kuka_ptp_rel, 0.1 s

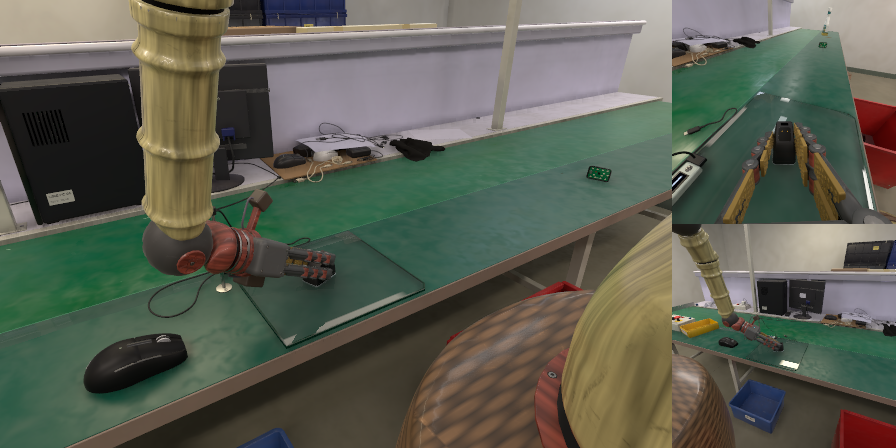R joints -19 32 58 71 -78 61 -27, 589 -59 789, 26 -82 -51, -93 -35 9, 33. Torso joints 235. Camera 16 247 1181, 77 -47 -44, -53 -85 -1

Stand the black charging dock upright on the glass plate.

PTP_REL {A1 0.04, A2 -0.05, A3 0.00, A4 0.03, A5 0.02, A6 -0.14, A7 -0.02}
GRIP(45.7)
